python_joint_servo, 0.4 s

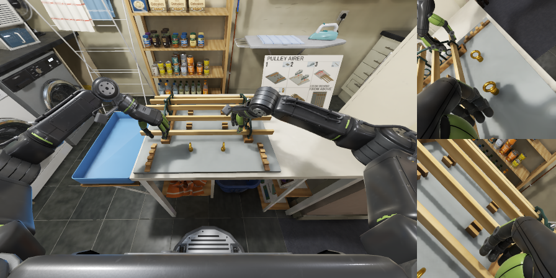R joints 76 41 -77 107 52 -75 54, 529 -122 116, -2 -1 -100, 98 21 -2, 31, tips 15 24 124, 21 71 126, 4 70 125, -13 71 122, -28 72 109. L joints 65 52 -57 92 105 -80 -54, 474 208 123, 0 -1 -100, -1 100 -1, 32, tips 14 -24 125, 21 -70 126, 4 -71 126, -13 -71 121, -28 -73 110. Torso joints 401. Base. Head 0 50. Camera 101 1 545, 64 0 -77, 0 -100 0
right.servo_j([1.333, 0.711, -1.347, 1.867, 0.910, -1.309, 0.948])
right.gripper.move(0.031)
right.move_thumb(0.015, 0.024, 0.124)
right.move_index(0.021, 0.071, 0.126)
right.move_middle(0.004, 0.070, 0.125)
right.move_ring(-0.013, 0.071, 0.122)
right.move_little(-0.028, 0.072, 0.109)
left.servo_j([1.135, 0.900, -1.002, 1.600, 1.832, -1.403, -0.951])
left.gripper.move(0.032)
left.move_thumb(0.014, -0.024, 0.125)
left.move_index(0.021, -0.070, 0.126)
left.move_middle(0.004, -0.071, 0.126)
left.move_ring(-0.013, -0.071, 0.121)
left.move_little(-0.028, -0.073, 0.110)
torso.move(0.401)
base.move(0.000, 0.000, 0.000)
head.move(0.000, 0.870)

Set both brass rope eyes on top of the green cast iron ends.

right.servo_j([1.345, 0.789, -1.344, 1.902, 1.170, -1.099, 0.452])
right.move_index(0.021, 0.070, 0.125)
right.move_ring(-0.012, 0.071, 0.121)
right.move_little(-0.028, 0.073, 0.109)
left.servo_j([1.136, 0.898, -1.002, 1.599, 1.831, -1.402, -0.950])
left.move_thumb(0.015, -0.024, 0.125)
